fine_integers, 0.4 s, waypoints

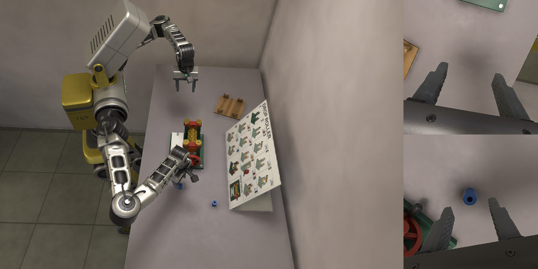R 274 -328 67, 0 0 -100, -69 -73 0, 48. L 379 49 238, 0 0 -100, -97 24 0, 62. Base. Camera 167 -875 1166, 19 56 -80, 97 -24 6
27393,-32754,6699,-29153,11637,-43,4836,37862,4913,23801,19359,-24728,28,6172,0,0,0

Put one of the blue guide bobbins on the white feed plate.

27405,-32792,6707,-29150,11639,-36,4836,38039,5170,23201,19387,-24743,-10,6172,4,7,2
